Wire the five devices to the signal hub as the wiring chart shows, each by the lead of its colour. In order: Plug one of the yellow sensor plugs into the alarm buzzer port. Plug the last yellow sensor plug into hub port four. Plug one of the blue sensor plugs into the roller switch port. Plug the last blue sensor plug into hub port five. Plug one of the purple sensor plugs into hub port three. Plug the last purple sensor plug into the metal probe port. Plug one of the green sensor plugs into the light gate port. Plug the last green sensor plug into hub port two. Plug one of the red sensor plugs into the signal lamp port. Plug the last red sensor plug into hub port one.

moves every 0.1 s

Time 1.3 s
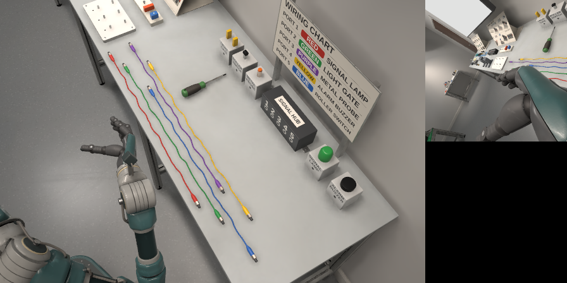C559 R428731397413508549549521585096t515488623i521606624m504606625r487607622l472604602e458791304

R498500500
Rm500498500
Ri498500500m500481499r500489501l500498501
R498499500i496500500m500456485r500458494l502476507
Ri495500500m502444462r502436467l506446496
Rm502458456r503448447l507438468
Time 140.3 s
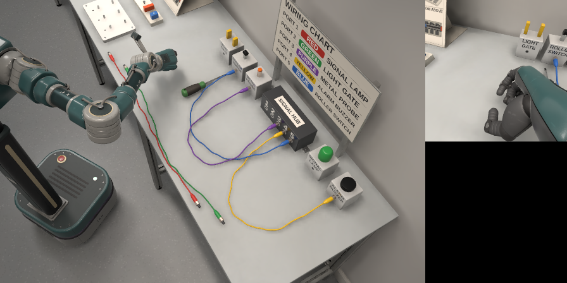C559 R453803527475584547587499549014t517526607i517567608m506543574r490540566l478539559e420741413

B455544500
B459540500
B466533500
B474524500
B485514501
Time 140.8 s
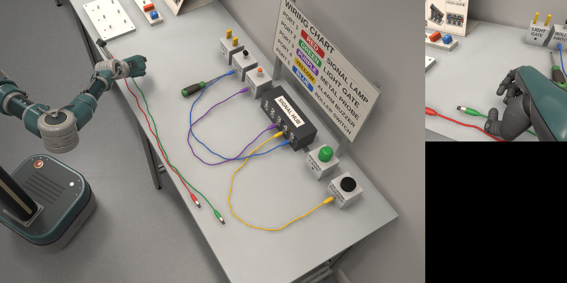C559 R423803519475584548587498549014t517526607i517567608m506543574r490540566l478539559e394742406

hold
hold
hold
hold
hold
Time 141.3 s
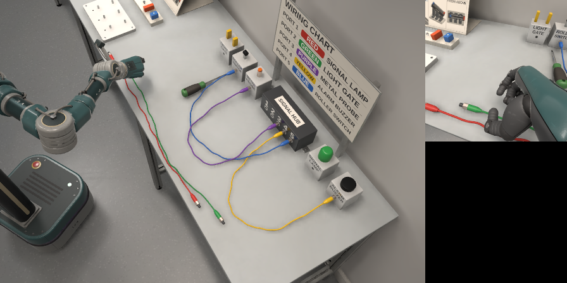C559 R423804519474584547587499549014t517526607i517567608m506543574r490540566l478539559e393742406

hold
hold
hold
R496507506
R492515512500499500500
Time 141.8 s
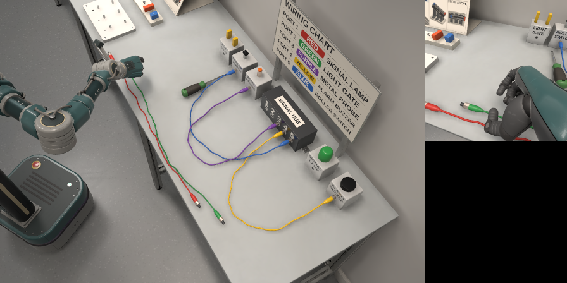C559 R422804519475584548587498549014t517526607i517567608m506543574r490540566l478539559e393742406

R489524520
R488529523500498500500
R488530522
R490528516
R494522509
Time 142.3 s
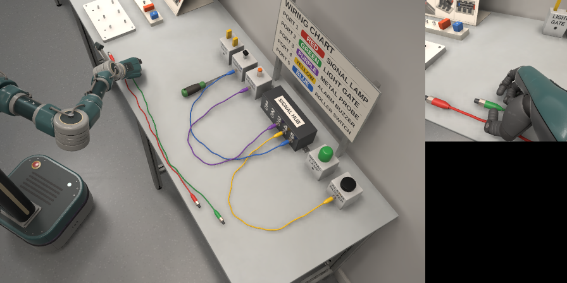C559 R417818529473584547586499551014t517526607i517567608m506543574r490540566l478539559e399753415

R498517503
R500513501
R501510501
R500506501
Rt499501500
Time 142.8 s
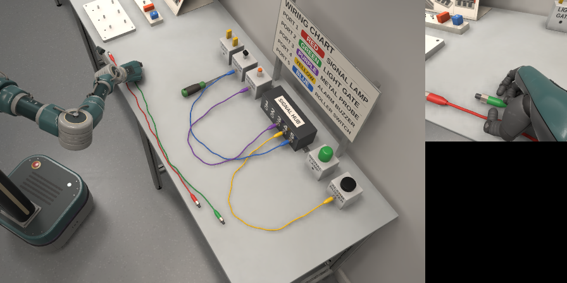C559 R417823530473584547586499551014t518526606i517566607m506543574r490540566l478539559e400756417

hold
hold
Rt499505500i500496500
hold
Ri500496500
Rt499504500i501496501
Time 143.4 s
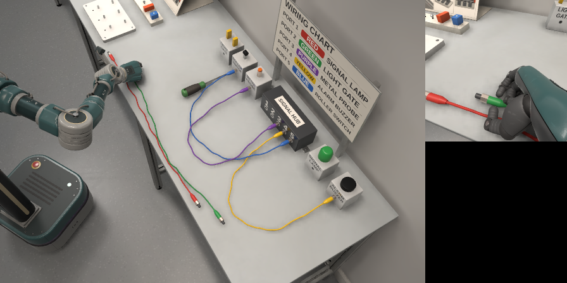C559 R417823530473584547586499551010t519529606i518563607m506543574r490540566l478539559e400756417

Ri501496501
hold
R499504500t499503500i500496500
R499503500t499504500i500496500
R499502500i500496500
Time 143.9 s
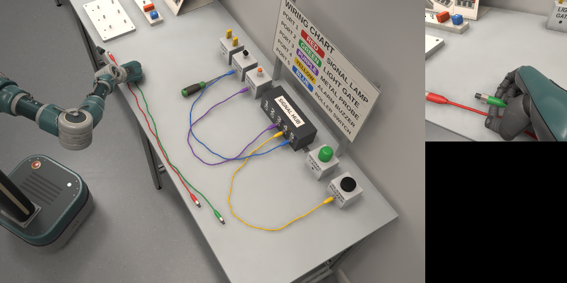C559 R417823530473584547586499551004t519532606i519558608m506543574r490540566l478539559e400756417

Rt499502499i500498499
R499501500498500498500t499509496i501492496m500500498r500501498l501501498
R499501500494499496500t501516492i503486492m500500497r500500497
R499500500492499495500t501517491i503485491m500500497l501501497
R499500500492500495500t501517491i503485491m500500497r500500497
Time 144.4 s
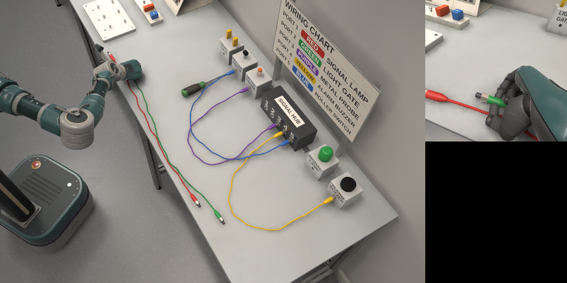C559 R417824530477589540586499552001t519534606i519556607m506543571r490540563l479540557e401757419

R499500500494500496500m500500497r500500497l500500498
Rm500500497r500500497l500500498
Rm500500497r500500497l500500498
hold
Ri503484491m500500497r500501497l500501498
R499498499
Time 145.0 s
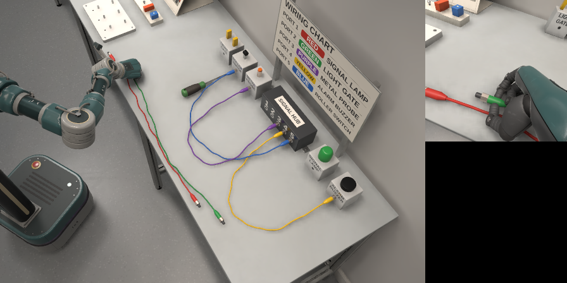C559 R417824530479591537586498552001t519534606i519557607m506544566r490540559l479540554e401758420

R499490499t500517491m500500497l500501498
R499479499500501500500m500501498r499501498l500501498
R500466496500502500500t500513493i502487493m500501498
R502461492500504500500t500509496i502491496
R508468485500510500500t500508496i501492496m500501499r500502499
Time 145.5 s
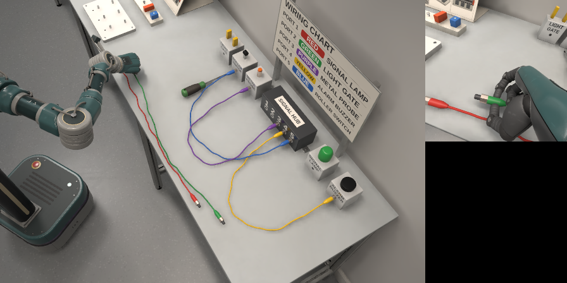C559 R418812529481591537587499549002t518534607i521557608m506545563r490542556l478542551e400754417

R513482479500516500500
R516492476500519500500
R516495475500520500500
R515497475500520500500
R515497475500520500500
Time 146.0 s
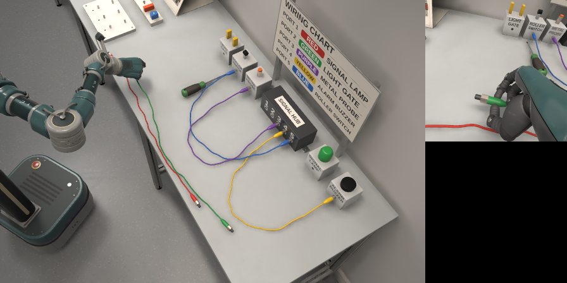C559 R427807517492591542598499520002t518534607i519557608m506545562r490543555l478542551e396748411

R516497475499520500500
R516497475499520500500
R516497475500520500500t500509496i501490495
R515497475500520500500i501491495
R515497476500520500500
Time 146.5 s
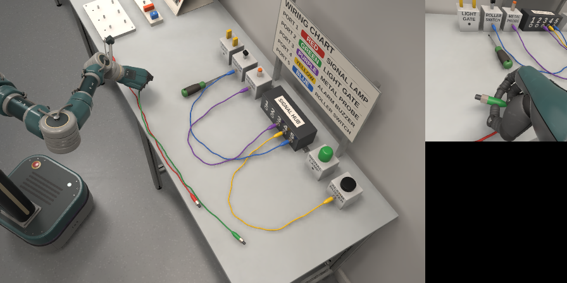C559 R436806505506591542599500485002t517534607i518557608m506545562r490543555l478542551e394744408

R516496476499520500500
R516496476499520500500
R516497476500520500500
R516497476500519500500
R516497476499519500500
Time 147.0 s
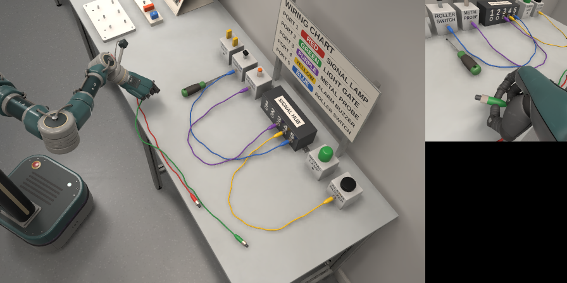C559 R445805492520591538588501452002t517534607i518557608m506545562r490543555l478542551e394744407

R516496476499520500500
R515497477500520500500
R516497477500520500500
R516497477500519500500
R515497478499518500500
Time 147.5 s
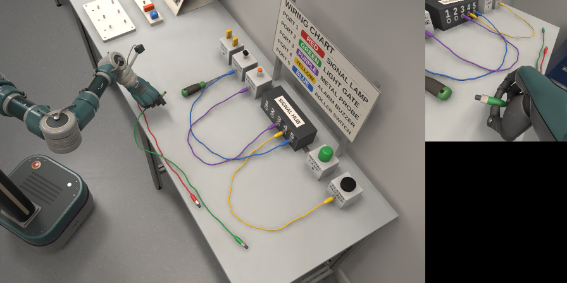C559 R454803480530591529566502425002t517534607i518557608m506545562r490543555l478542551e395745409

R513497480499517500500
R509497485500513500500
R506498489500509500500
R502498494
hold
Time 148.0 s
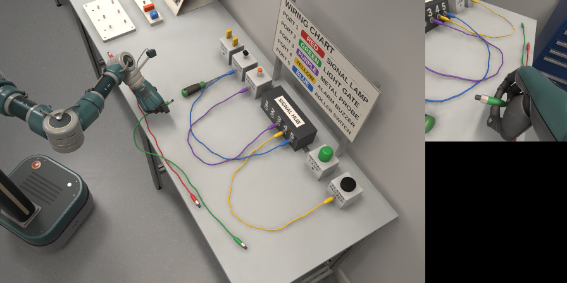C559 R460803473535591522550502413002t517534607i518557608m506545562r490543555l478542551e396747410

R499499500500500499500
hold
hold
B503500500
B510501500
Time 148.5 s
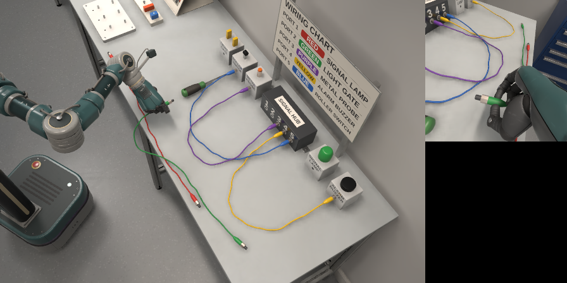C559 R460803473536591522550501413002t517534607i518557608m506545562r490543555l478542551e396747410

B521502500
B532504500
B542505500
B550506500
Rt500508496 B555506500
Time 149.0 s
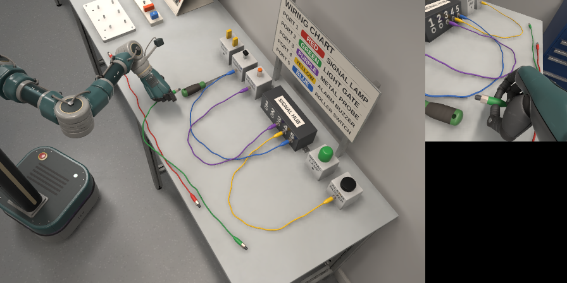C559 R466803488536591522550501413002t517534607i518557608m506545562r490543555l478542551e403747425

B559507499
B560507499
B559507499
B555506500
B550506500
